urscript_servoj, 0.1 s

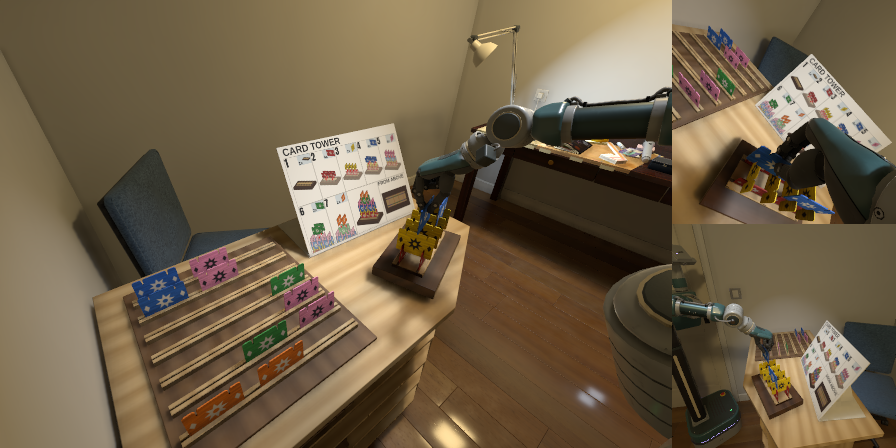R joints 60 132 -77 108 120 -36 -20, 266 -584 202, 4 0 -100, 98 -20 4, 0, tips 15 39 124, 23 51 125, 6 52 125, -10 43 56, -22 42 51. Torso joints 664. Base. Camera 253 30 544, 29 -78 -56, -93 -36 2
servoj([1.0391, 2.3043, -1.3449, 1.8875, 2.0890, -0.6356, -0.3517])
rq_move(255)
set_thumb([0.015, 0.039, 0.124])
set_index([0.023, 0.051, 0.125])
set_middle([0.006, 0.052, 0.125])
set_ring([-0.010, 0.043, 0.056])
set_little([-0.022, 0.042, 0.051])
set_torso([0.664])
set_base([0.000, 0.000, 0.0000])

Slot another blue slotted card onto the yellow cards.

servoj([1.1013, 2.3109, -1.3950, 1.8399, 2.1212, -0.6813, -0.4558])
set_thumb([0.016, 0.051, 0.120])
set_index([0.022, 0.045, 0.123])
set_middle([0.006, 0.046, 0.122])
set_ring([-0.010, 0.042, 0.056])
set_little([-0.021, 0.041, 0.051])
set_base([0.000, 0.000, 0.0001])
